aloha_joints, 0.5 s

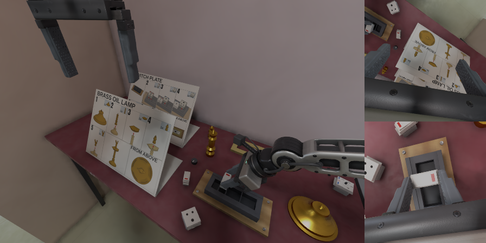R joints 93 39 -119 107 -94 33 -4, 440 -68 100, 17 47 -86, 94 -34 0, 44. L joints 154 44 -120 103 135 -100 51, 346 208 460, 0 0 -100, 0 100 0, 110. Torso joints 455. Base. Head 12 36. Camera 125 18 543, 79 17 -59, 21 -98 0
[2.684, 0.775, -2.086, 1.804, 2.360, -1.743, 0.893, 1.00, 1.625, 0.687, -2.079, 1.864, -1.635, 0.580, -0.063, 0.40, 0.455, 0.000, 0.000, 0.000, 0.212, 0.633]

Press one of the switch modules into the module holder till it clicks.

[2.682, 0.778, -2.087, 1.809, 2.358, -1.740, 0.894, 1.00, 1.584, 0.657, -2.109, 1.826, -1.678, 0.531, -0.045, 0.31, 0.456, 0.000, 0.000, 0.000, 0.212, 0.633]
